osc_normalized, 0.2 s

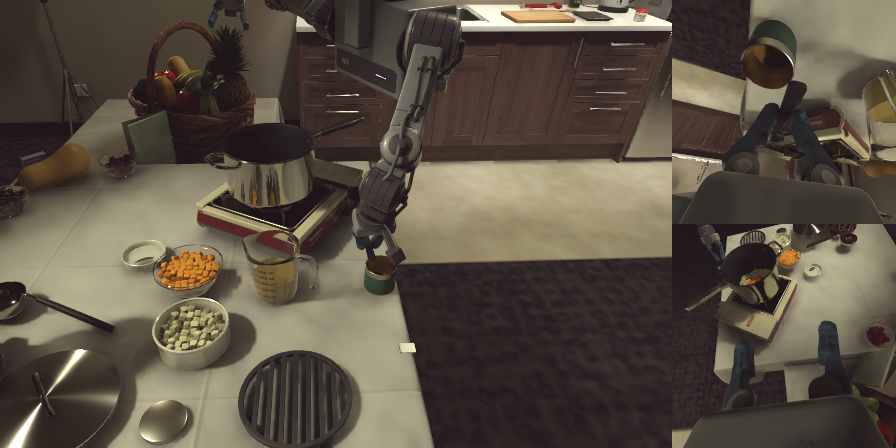R 341 -245 389, 41 70 -59, 89 -45 9, 72. L 361 420 114, -18 -38 -91, 91 -42 0, 12. Base. Camera 816 1001 669, -45 -69 -57, -84 54 1

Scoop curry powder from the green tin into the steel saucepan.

[0.000, 0.000, 0.000, 0.000, 0.000, 0.000, -1.00, -0.006, 0.051, 0.021, 0.114, -0.040, 0.030, 1.00, 0.000, 0.000, 0.000]
